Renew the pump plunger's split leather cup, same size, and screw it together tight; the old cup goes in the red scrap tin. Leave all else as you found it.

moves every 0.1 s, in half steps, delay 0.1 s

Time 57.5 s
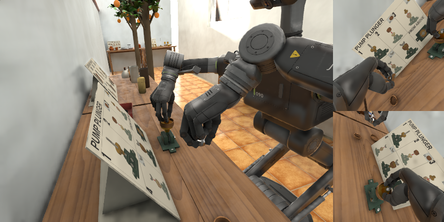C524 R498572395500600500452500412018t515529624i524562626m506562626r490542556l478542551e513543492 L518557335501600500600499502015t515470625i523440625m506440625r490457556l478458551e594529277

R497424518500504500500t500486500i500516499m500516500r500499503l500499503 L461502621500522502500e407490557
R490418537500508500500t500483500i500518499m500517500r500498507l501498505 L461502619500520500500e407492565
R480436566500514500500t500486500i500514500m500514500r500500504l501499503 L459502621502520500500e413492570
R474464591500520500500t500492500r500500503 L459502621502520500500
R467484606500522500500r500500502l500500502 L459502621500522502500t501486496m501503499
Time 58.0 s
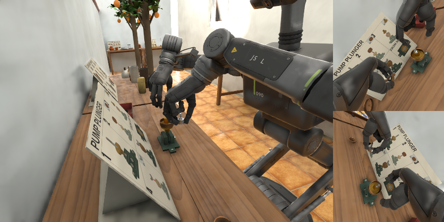C524 R496558401500600500447500415056t515511625i524582625m506582626r490540562l478540556e515536495 L509558361501600500599499487015t515470625i523440625m506440625r490457556l478458551e573526291

R467490610500522500500r500499503 L461500619500520502500t501484495i498510497m501504499
R467492610500522500500 L462502615500520502500t501483494i498510496
R469494606500524500500r500500502l500500502e561496569 L466504604502518502500t502482494i498511496m500506498e447498582
R467492606500524500500e560496561 L475516575502514502500m499507497
R467492606502524500500l501500501e559496555 L486528544
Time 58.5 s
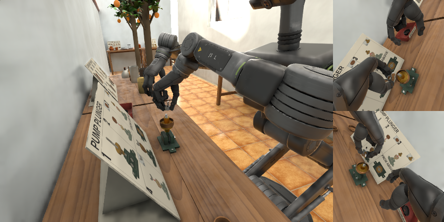C524 R487556429500600499431499428062t515508624i524585626m506585625r490540566l478539558e528536513 L498559391500600499595499470014t514469624i523439625m507440625r490457556l478458551e556525311

R468492604502522500500l501500501e557500548 L495530515500502500500
R469492598500520500500e554498542 L499520504t502489497i499509497m500504499
R475492583500518500500e545496532 L502512498
R483494562500514500500 L502506498m500504498
R492496533 L504502499
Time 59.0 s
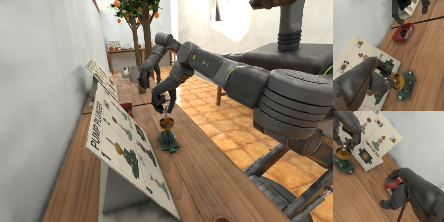C524 R480554452500600499420500440062t515508625i524585626m506585625r490540566l479539560e541536525 L497565395500600499595500468014t515469624i524439625m506440626r490457556l478458551e553528315

R498498512 L502502498
L502500498
hold
hold
hold
hold
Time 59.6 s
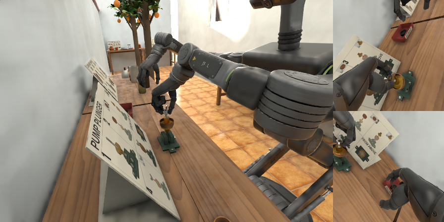C524 R479554455500600499419500442062t515508625i524585626m506585625r490540566l479539560e543535526 L497565395500600499595500468014t515469624i524439625m506440625r490457556l478458551e553528315

hold
R503498496 L503498496
L503498494
hold
R504496499
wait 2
L506496501t503488496
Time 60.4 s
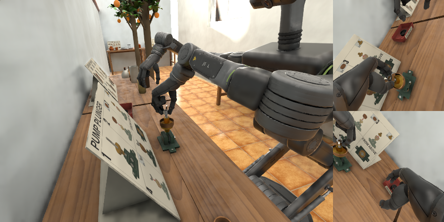C524 R479554454500600499419500442062t515508625i524585626m506585625r490540566l479539560e543535526 L497565394500600499595500468014t515469624i524439625m506440625r490457556l478458551e554528315

L508498501
L508502501
L504508499
L502512498
L502512498
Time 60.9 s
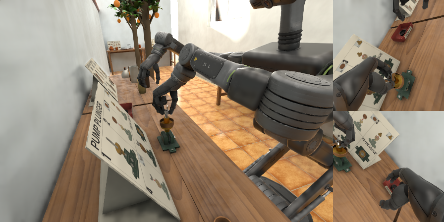C524 R479554455500600499419500442062t515508625i524585625m506585625r490540566l479539560e543535526 L498566395500600499595500468015t516470624i524439625m506440625r490457556l478458551e554528315

hold
Lt501487496
R502498498 Lt501485496i498510497m500504499
Lt501483495i498511496m500505498
Lt502482495i498512496m500506498
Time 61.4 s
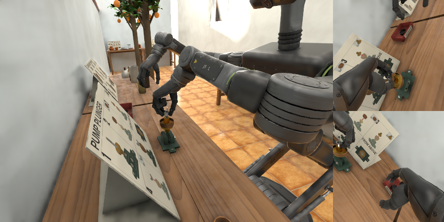C524 R479554454500600499419500442062t515508625i524585625m506585625r490540566l479539560e543535526 L497567395500600499595500468014t515469624i524439625m506440625r490457556l478458551e554529315

L504502499t501492498i499506498m500503499
L504500499t500501500i500501500m500501500
Lt500502500i500499500m500499500
Lt501502500i500499500m500499499
L500500498t501502500i500498500m500498499
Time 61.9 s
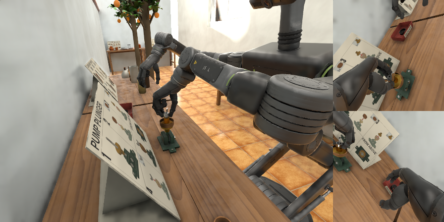C524 R479555454500600499419500442062t515508625i524585625m506585625r490540566l479539560e543535526 L498568394500600499595500468017t515470624i524438626m507439626r490457556l478458551e554530314

L496502497502502500500t500503500i500498499m500498499
L489500492t500508500i500490499m500490500r500502503l501502502
L482494485t500513500i500486499m500486500r500503504l500501503
L475490481t500513500i500486500m500486500r500502507l501502506
L468490484t500508500i500492500m500492500l500500504
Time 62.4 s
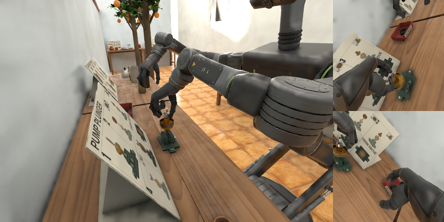C524 R479554454500600499419500442062t515508625i524585625m506585625r490540566l479539560e543535526 L496569393500600500594500467034t515478624i524428625m507429625r490459558l478460553e554530314

L463492492r500501503l500500502
L459494501r500500502l500500502
L461498515r500500502
L466498533r500500502
L480498545t499495500r500500502l501500501
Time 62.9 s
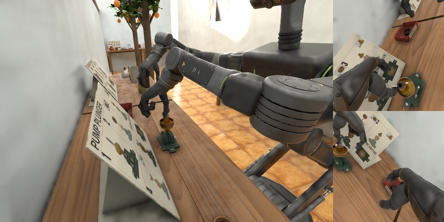C524 R479554454500600499419500442062t515508625i524585626m506585625r490540566l479539560e543535526 L488567392501600500594500467053t516489624i524420625m507421625r490460564l478460557e552531318

L503498553
L526498547t502493500e492490525
L549498535l500501501e499488506
L557498510t505497500
L559498486t505501500
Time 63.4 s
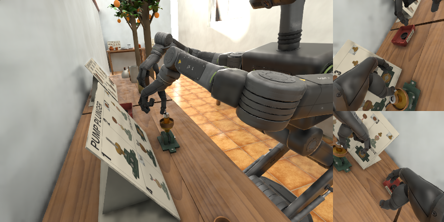C524 R479555454500600499419500442062t515508625i524585625m506585625r490540566l479539560e543535526 L486568402500600500594500467048t511484624i524420625m507421625r490460566l479460559e549529325

L545500465t506503500
L527502450t504505500
L500500443t501505500
L476500449t498505500
L459498467t496505501
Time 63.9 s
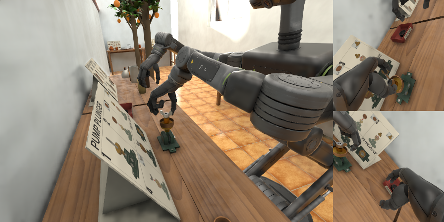C524 R479554455500600499419500442062t515508625i524585625m506585625r490540566l479539560e543535526 L495568395500600500594500467047t520483624i524420625m507421625r490460566l478461560e553530316

L449498489t494504501
L451498514t494501500
L461498536t495497500
L482498548t496494500e480492547
L507498552t498492500e485490540
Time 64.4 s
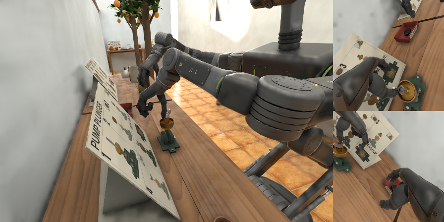C524 R479554454500600500419500442062t515508625i524585626m506585625r490540566l479539560e543535526 L485568394501600500594499467057t514493624i524420625m507421625r490460566l478461560e551531320

L531498546t501492500e492490523
L549496533t504493500
L557498510t507495500
L557500486t509498500
L545500463t507503500
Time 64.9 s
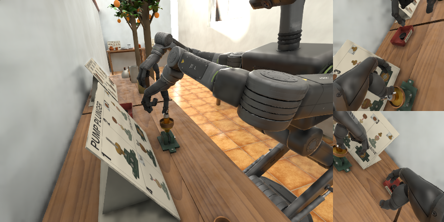C524 R479555454500600499419500442062t515508625i524585626m506585625r490540566l479539560e543535526 L489568403500600500594500467046t509481624i524420625m507421625r490460566l478461560e549529324

L525502448t506505500
L499500445t502507500
L474498451t499506501
L459498468t497506501
L449498489t494504501
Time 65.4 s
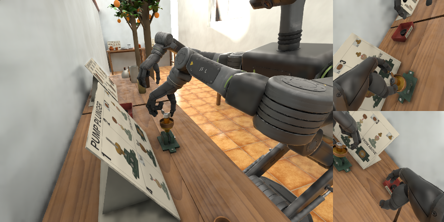C524 R479554454500600499419500442062t515508625i524585626m506585625r490540566l479539560e543535526 L494568394500600500594500467047t521483624i524420625m507421625r490460566l478461560e553531315

L451498514t493501500e481496539
L461498536t493497499e477492551
L483498550t495494499
L509496554t498492499
L531496544t501492500
